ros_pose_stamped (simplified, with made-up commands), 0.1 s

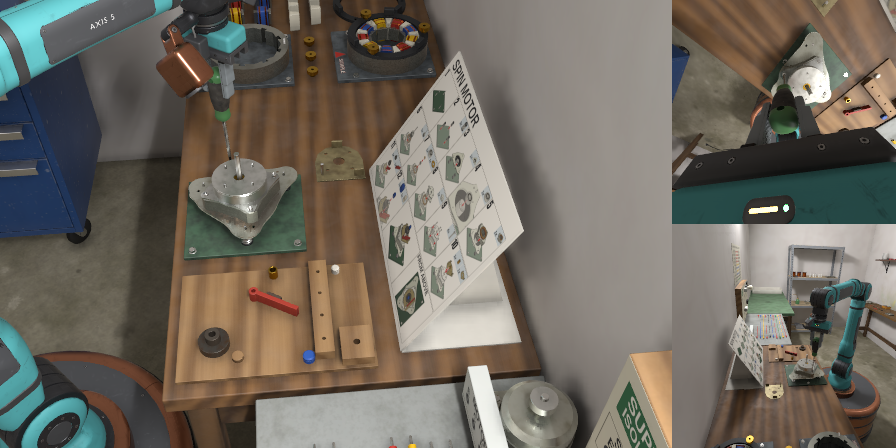R 521 181 1043, 0 0 -100, 53 -85 0, 31. Camera 233 -841 1801, 30 62 -73, 89 -46 -1
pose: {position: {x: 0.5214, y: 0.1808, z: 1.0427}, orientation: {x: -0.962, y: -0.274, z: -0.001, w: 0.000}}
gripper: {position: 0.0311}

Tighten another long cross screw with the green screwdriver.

pose: {position: {x: 0.5215, y: 0.1809, z: 1.0417}, orientation: {x: -0.962, y: -0.274, z: -0.002, w: 0.000}}
gripper: {position: 0.0216}
